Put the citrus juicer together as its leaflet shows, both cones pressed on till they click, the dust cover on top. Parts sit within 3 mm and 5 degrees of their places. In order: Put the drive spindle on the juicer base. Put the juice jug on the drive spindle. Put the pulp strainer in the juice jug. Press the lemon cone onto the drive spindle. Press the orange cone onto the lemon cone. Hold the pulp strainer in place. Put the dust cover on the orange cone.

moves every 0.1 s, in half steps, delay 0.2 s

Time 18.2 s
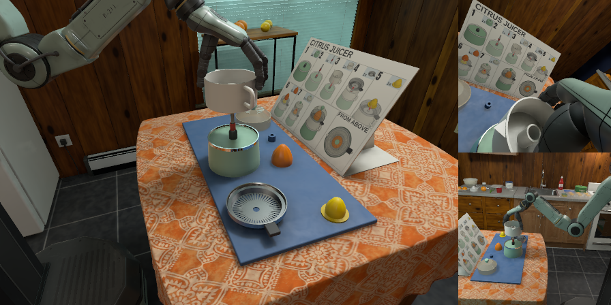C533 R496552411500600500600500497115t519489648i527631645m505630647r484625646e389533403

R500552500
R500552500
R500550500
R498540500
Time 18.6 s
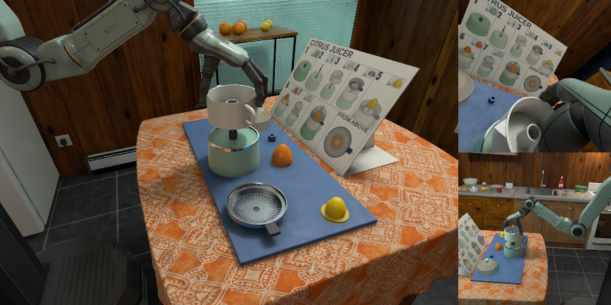C533 R496563411500600500600500497115t519489648i527630645m505630647r484625646e386535403

R498526500
R500520500
R500520500
R500520500
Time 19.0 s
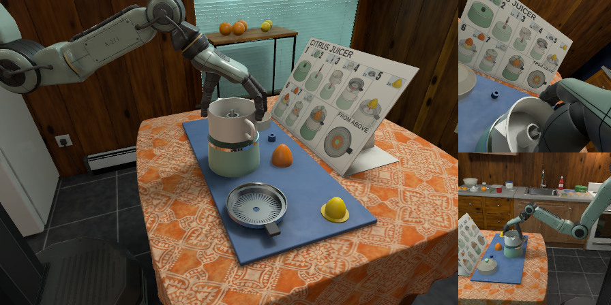C533 R496571411500600500600500497115t519489648i527630645m505630647r484625646e383536403

R500518500
R500512500
hold
hold
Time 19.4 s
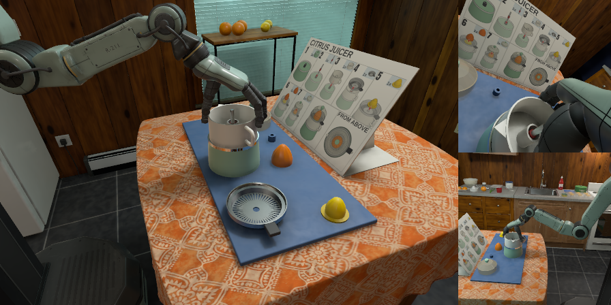C533 R496575411500600500600500497115t519489648i527630645m505630647r484625646e382536403

Rt500512502i500495502m500494501
Rt500504501i500498501m500498501
Rt500499500i500500499m500501500r500501500
Ri500500499m500501499
Rt500500499i500501499r500502499
Rt500500499i500502499m500501498
Rt500498498i500504498m500503498r500504498
Rt500490495i500508495m500507496r500509495
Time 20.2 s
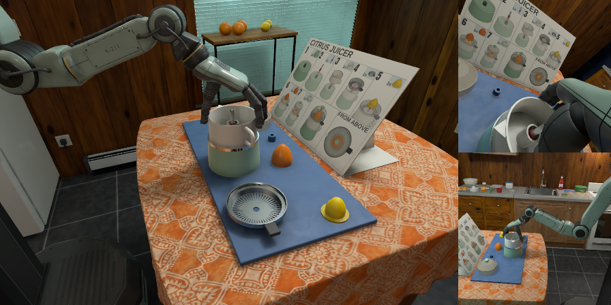C533 R496575411500600500600500497115t519486647i527631644m505631647r484626646e382536403

Rt499487493i500512492m500510494r500515490
Rt500487494r500512492
Rt499493496i500505497r500508495
hold
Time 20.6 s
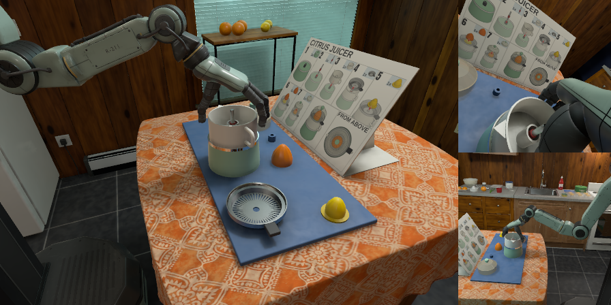C533 R496575411500600500600500497115t519478642i527639639m505638642r484635640e382536403

R500496500t501499499i500499502
R500476500t501499499i500498502
R502454494i500497502
R507446464500502500500i500498501
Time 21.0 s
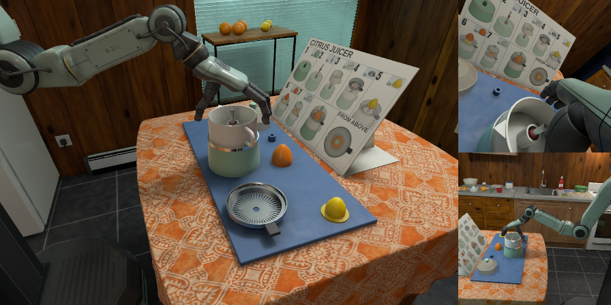C533 R496575411500600500600500497115t519471638i527644637m505642640r484643635e382536403

R516450427500504500500
R521472401500504502500
R523496387500506502500
R524508383500506500500
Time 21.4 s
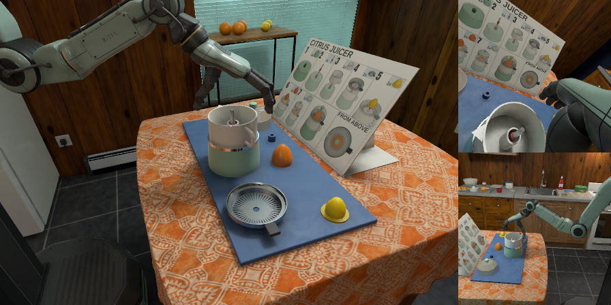C533 R498564403501600500600499495115t520471638i527642638m505642640r484643635e386535400

R525512387500506500500
R521528397500506500500
R517550409498506498500
R512574436
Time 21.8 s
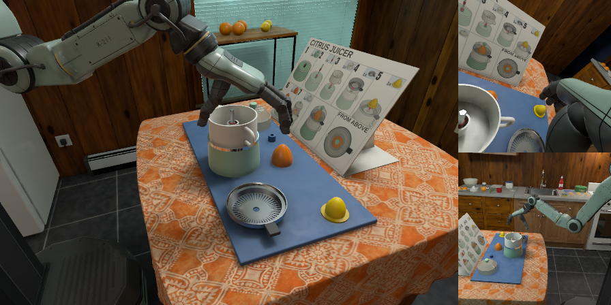C533 R503565378499600501600501491115t520471638i527642638m505642640r484643635e392532392

R509584464498502498500
R504576484
R500556496
R498530502
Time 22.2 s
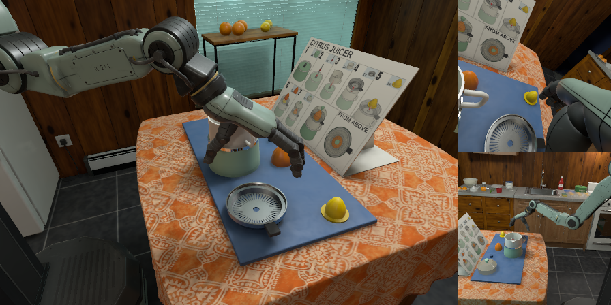C533 R507582362499600500599501488115t519471638i527642638m505642640r484643635e394530386

hold
hold
hold
R506520506t500499500i500501500m500501499r500501499
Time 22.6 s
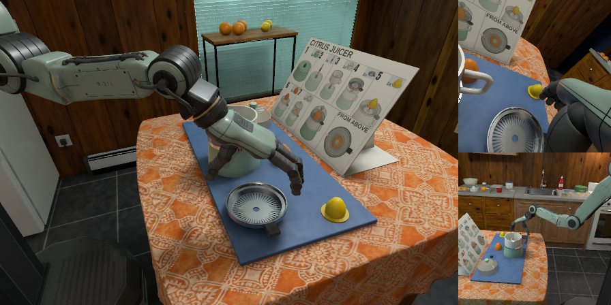C533 R507588362500600500599500488115t519471638i527642638m505642640r484643635e394530386

R512542512
R508554510t500499499i500501499m500501499
R502556504
R500548500
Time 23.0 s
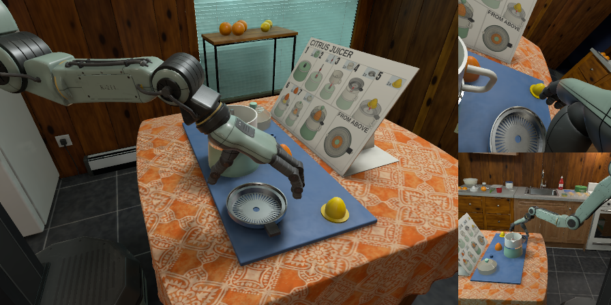C533 R508594364500600500599500488115t519470638i527643638m505643639r484644634e396529387

R500536500
R500520500
hold
hold
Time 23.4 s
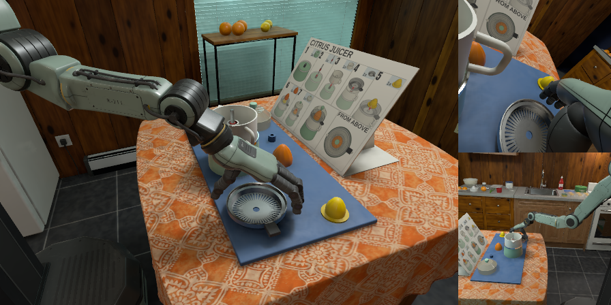C533 R508604364500600500599500488115t518470637i527643637m505643638r484644634e397528386

hold
Rt501502501i500499501m500498501r500497502
Rt501505503i500496504m500495504r500494504
Ri500495504
Ri500494504m500495503r500495504
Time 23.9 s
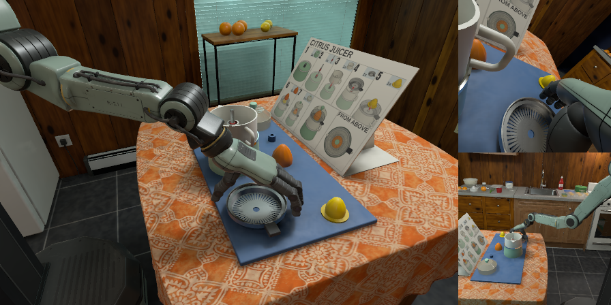C533 R508604364500600500599500488115t519472638i527642638m505641640r484641636e397528386

Ri500493504m500495503r500495503
Rt501501501m500495504r500495503
Rt501502501i500495503m500496503r500495503
Rt500503502i500501499m500495503r500496503
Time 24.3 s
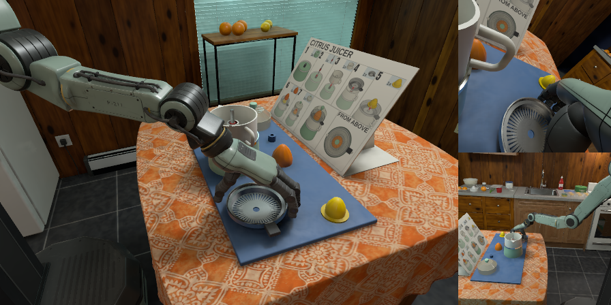C533 R508604364500600500599500488115t519475640i527635643m505636644r484635640e397528386

Rt500503502m500494503r500496503
Rt500503502m500499500r500495503
Rt500504502r500494502
Rt500505503i500501500r500494501
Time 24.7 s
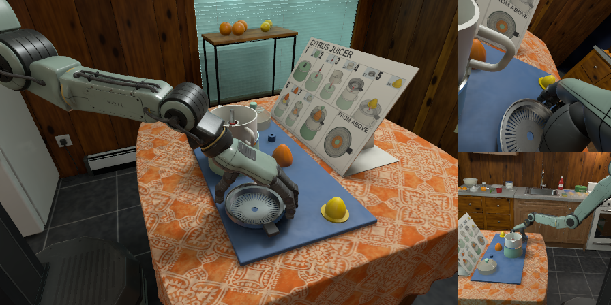C533 R508604364500600500599500488115t519478642i527635643m505631648r484630644e397528386

Rr500495500
Rt500503500i500499500m500499500r500504499
R500500500t500508502i500495502m500497501
Rt500514503i500493502m500495501
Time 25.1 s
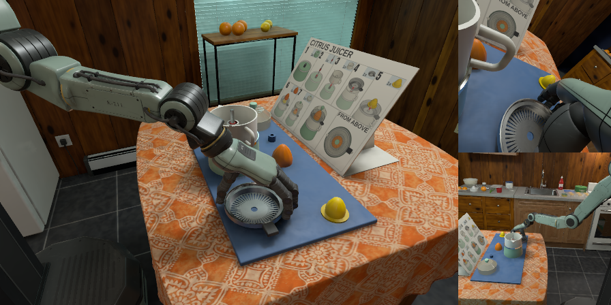C533 R508604364500600500599500488115t519481645i527636643m505632646r484624645e397528386

R500498500i500494502r500500499
R500492500i500495502m500493502r500498500
R500484500
R500464500r500501500
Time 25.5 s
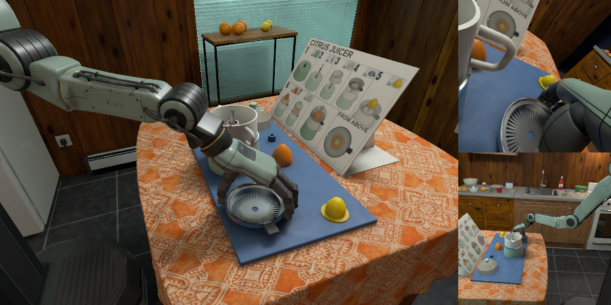C533 R508603364500600500599500488115t520485645i527632644m505632646r484628644e397529386

R500440500t499511503i500494502m500492502r500501500
R502410500m500492501
R500388500
R500378500
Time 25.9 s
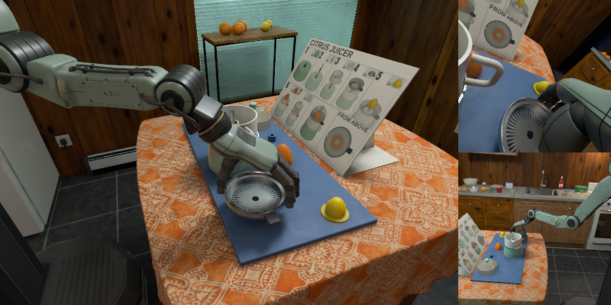C533 R508593364500600500599499488115t520485645i527632644m505632647r484628644e395529387

R498380504
R497382520500498502500i500496501r500499500
R491394544500496502500
R482432579500492502500
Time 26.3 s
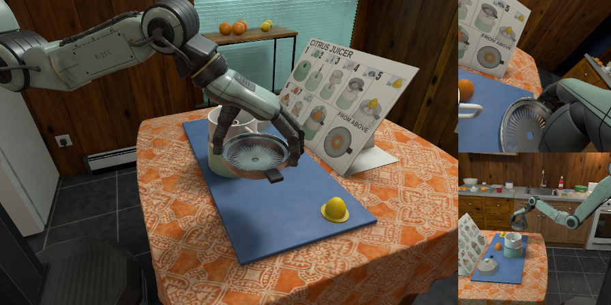C533 R508564366501600500599499489115t520484645i527632644m505631647r484628644e396529387

R473470607502488502500
R470494619500486502500
R470502621500486502500
R470504617502488502500
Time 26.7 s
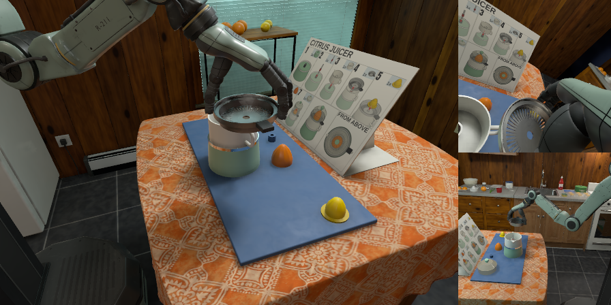C533 R502554387501600499600499496115t519484645i527632644m505631647r484627644e393531394

R473506605502488502500
R480518577
R489526542502496500500
R496520516
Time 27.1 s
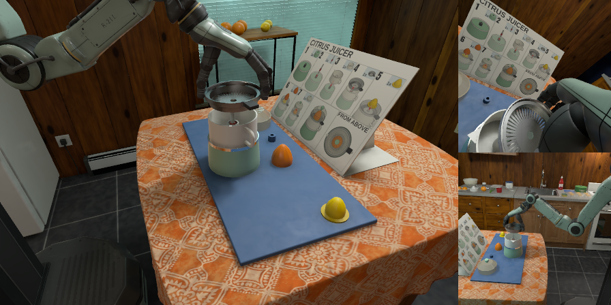C533 R497556408500600500600500504115t519484645i527632644m505631647r484627644e389533400

hold
hold
hold
R500514500
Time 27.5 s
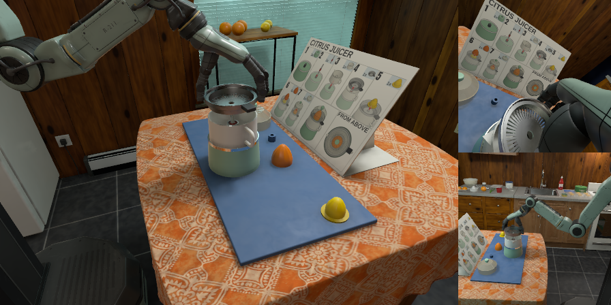C533 R496559411500600500600500505115t519484645i527632644m505631647r484627644e386535402

R502528500
R502528498
R500524498
R500522500
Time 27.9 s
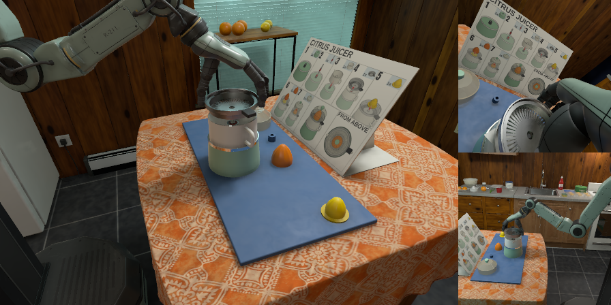C533 R497563411500600500600500505115t519484645i527632644m505631647r484627644e386535402

R500522502
R498522500
R498522500
R500512500
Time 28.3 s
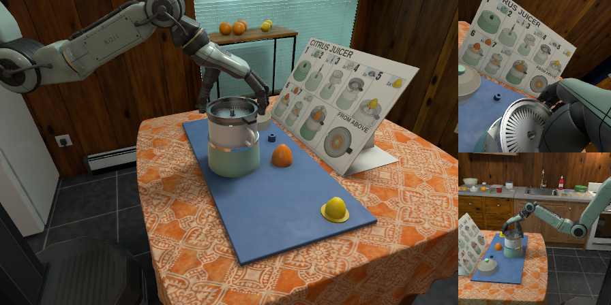C533 R497568411500600500600500505115t519484645i527632644m505631647r484627644e384535402

hold
R500500500
hold
Rt499509502i499497501m501495501
Rt500503501i500499501m500498501
Rt500499500i500501500m500501500
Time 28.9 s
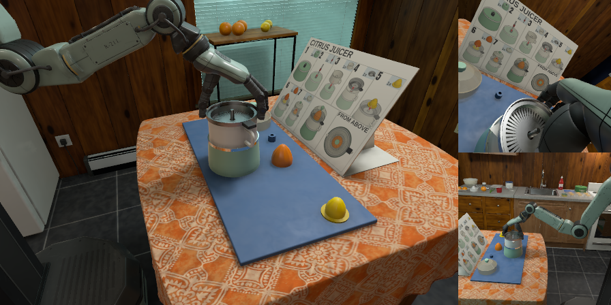C533 R497571411500600500600500505115t519483645i528633644m505632647r484627644e383536402

Rt500499499i500500499m500500499r500501499
Rt500499499i500501499m500501499r500502499
Ri500501499m500501499
Rt500497498i500504498m500503498r500504498
Rt500492495i500508494m500507494r500509494
Rt500490494i500509493m500508494r500510494
Rt501492496i500507496r500509494
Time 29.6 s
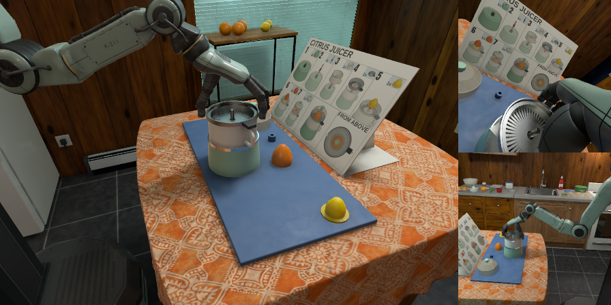C533 R497571411500600500600500505115t520480643i528635642m505635645r484631642e383536402

R500496500t500496498i500503499
R500474500i500500501r500503498
R500452500i500498501
R500444500i500498502r500501500
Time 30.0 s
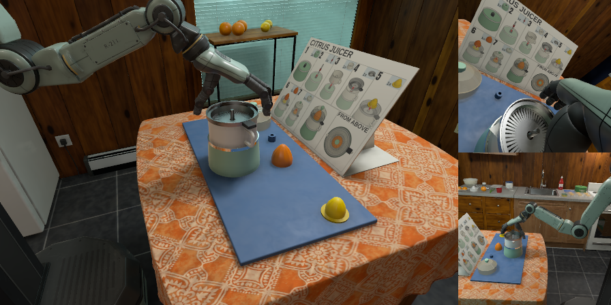C533 R496570411500600500600500505115t520471638i528644637m505642639r484641635e383536402

R500450500
R500470500
hold
R500500500
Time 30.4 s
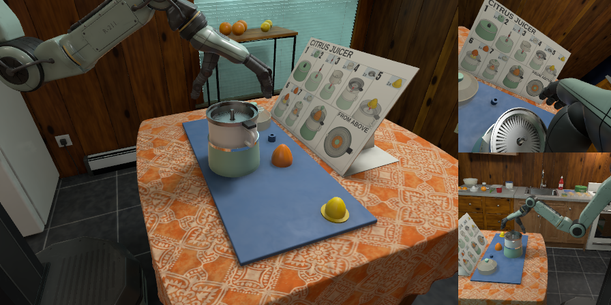C533 R497558411501600500600499505115t520471638i528642639m505642639r484643635e387534402

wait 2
Rt500502501i500498502m500499501r500498501
Rt501506505i501493506m501495504r499478504
Rt500512508i502486509m502489508r500428491
Rt499514508i503491506m503486509r502414461
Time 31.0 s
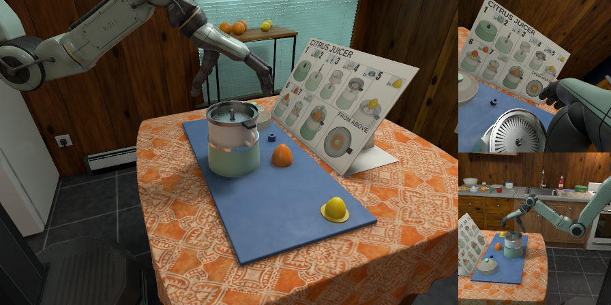C533 R497558411500600500600500505115t520471638i528641639m505642639r484642635e387534402

Rt502511505i502490505m502489507r504438443
Rt500506502m501494503r503477460
hold
Rr500499493
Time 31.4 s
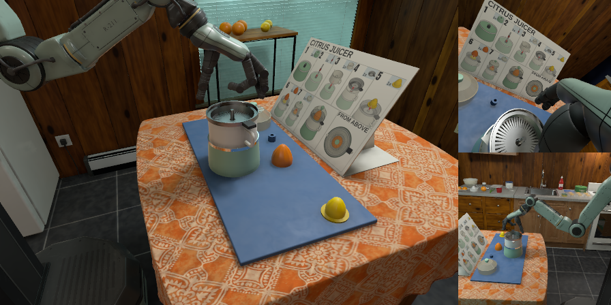C533 R497558411500600500600500505115t520485647i530629648m508628649r485552601e387534402

R502500496t499506501i500498501m500498500
R515494482500504500500t500509501i500495501m500494500
R533488463504512500500t500512501i500492501m500491500
R554484442506518500500t500511500i500492499m500490500
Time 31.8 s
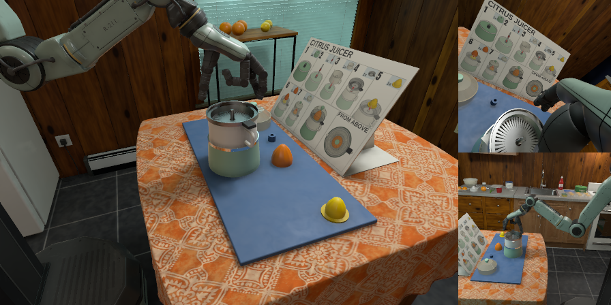C533 R497558411500600500600500505115t520489648i531625649m508626650r486548581e387534402

R570480424508524500500t499511500i501495498m500490500
R579476414510526500500t499511500m500490500
R581476411508528498500t500511500i500496499m500489500
R579474410508528496500t500506500i500494500m500489500
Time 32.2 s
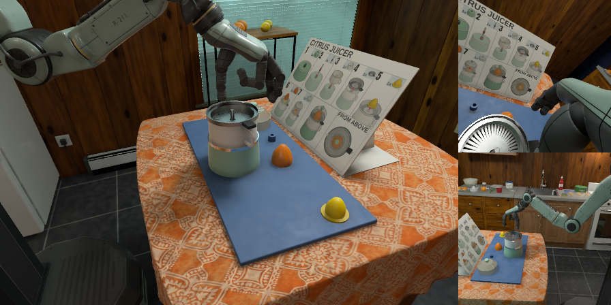C533 R510554396500600506599501489088t519505649i531611650m508612650r486548580e401527396

R579474410508528496500t500504500i500491500m500489500
R579474412508528496500t500503500i500490500m500495500
R579474412508528494500t500503500i500490500m500495500
R575476416506528494500t500503500i500495500
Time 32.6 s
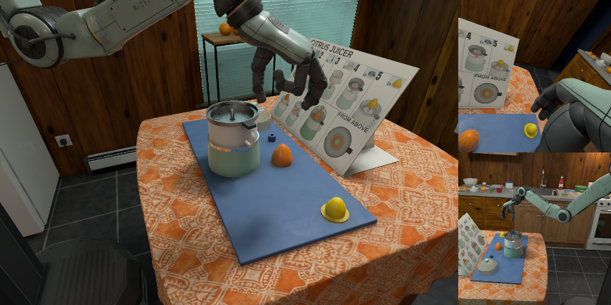C533 R526550379502599512596501471070t519513649i531605650m508600650r486548580e413518390

R568478424506524494500t500503500
R554482440504520494500t500499500i500499500
R537486459502514494500t500501500m500498500
R519492479500508496500t501514498i499492499m500492498r500501497
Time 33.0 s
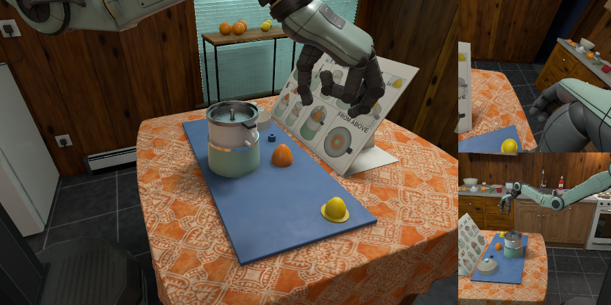C533 R544544359508598518588501452060t519517649i531596650m508595650r486548580e429498380

Rt500501500i500499500m501500500r500500499
hold
Rr500500502
Rr500500501
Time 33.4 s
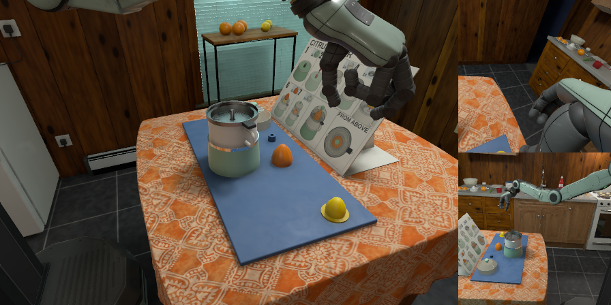C533 R548543355511598518585500447051t520522648i530593650m508592649r486548579e431495379

R500506500
R500516500e500516500
R500526500e500530500
R500536500e500540500
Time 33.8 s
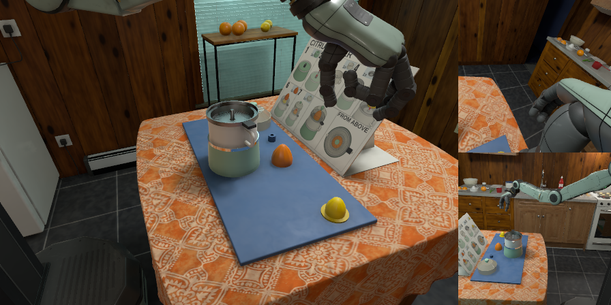C533 R548543355511598517585500447058t519518649i531595650m509595650r486548580e430495379

R500544500e500542500
R500554500e500542500
R500548500e500540500
R500540502e500540500
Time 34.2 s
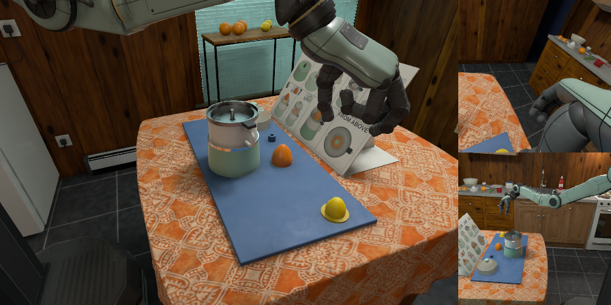C533 R548551355511598517585500447058t519518649i531595650m509595650r486548580e430503379

R500538502e500540500
R500538500e500540500
R500538500e500540500
R500540500e500540500
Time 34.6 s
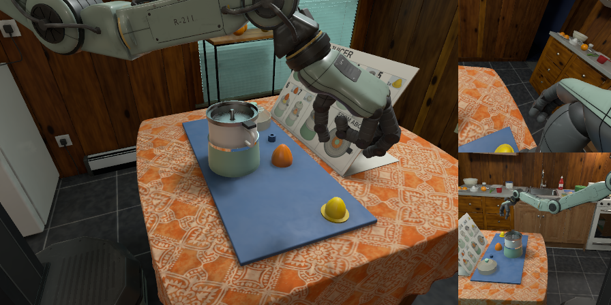C533 R548563355511598518585500447058t519518649i531595650m509595650r486548580e430514379

R500538500e500540500
R500538500e500540500
R500538500e500540500
R500540500e500540500
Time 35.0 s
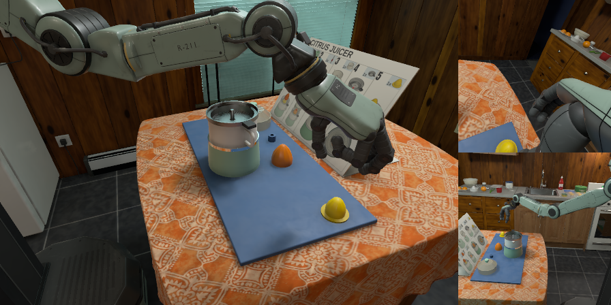C533 R548571355511598517585500447058t519518649i531595650m509595650r486548580e430523379

R500542500e500542500
R500542500e500542500
R500538500e500542500
R498536500e500542500
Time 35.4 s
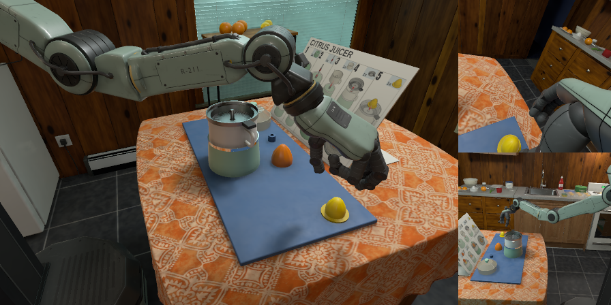C533 R548581355511598517585500447058t519518649i531595650m509595650r486548580e430533379

R498532500e500540500
R500524500e500532500
Re502516500
hold
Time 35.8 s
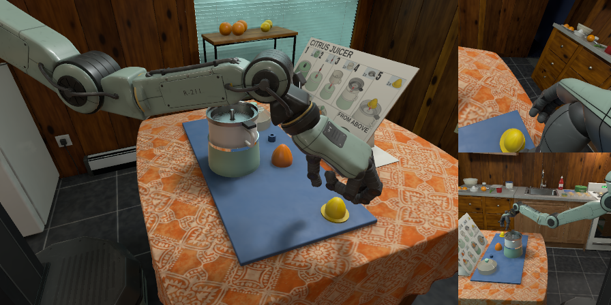C533 R548589355511598517585500447058t519518649i531595650m509595650r486548580e430541379

hold
hold
hold
R508520508t500502500i500498500m500498500
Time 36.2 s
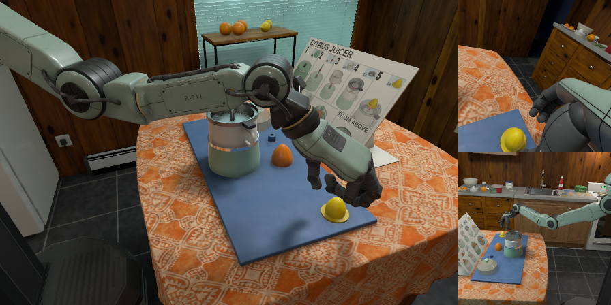C533 R548589355511598517585500447058t519518649i531595650m509595650r486548580e431542379

R516540512t501507500i500497500m499497500r500500499
R514550514t500502500i500499500m500499500r501500500
R510552512t500505500i500497500m500497500
R504546508t500498500i500499500m500499500
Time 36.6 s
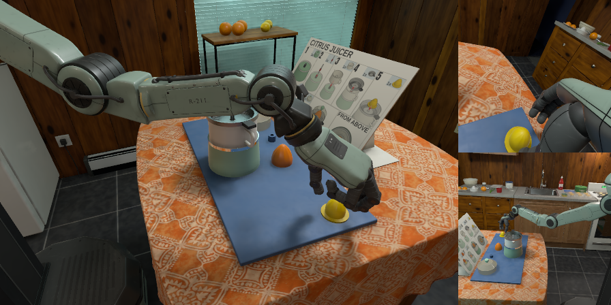C533 R550595357511598518585500447052t520521649i531593650m508592650r486548579e432540379

R502534506m499500500r499500500
R502518502i500501500m500501500r499500500
Rt500499500
R500500500
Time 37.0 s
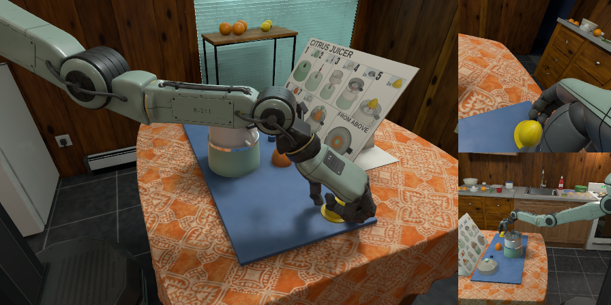C533 R551604359511598518585500447052t520520649i531592650m508592650r486548580e434536380

hold
Rt500502500i500498500m500498500
Rt500505500i500495500m500495500
Rt500505500i500495500m500495500
Rt500505500i500495500m500495500
Rt500504500i500495500m500495500
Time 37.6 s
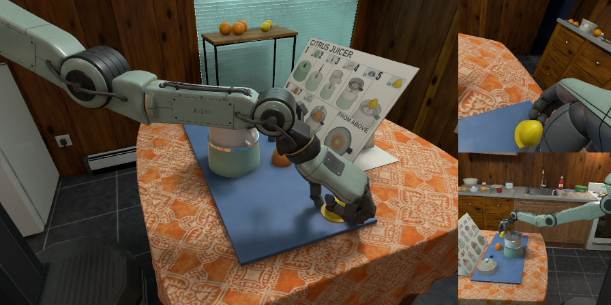C533 R551604359511598517585500447047t520523649i531589650m508589650r486548580e434537380

Rt500504500i500495500m500498500
Rt500499500i500495500m500500499
Ri500495500
R500500500t500502500i500499500m500499500
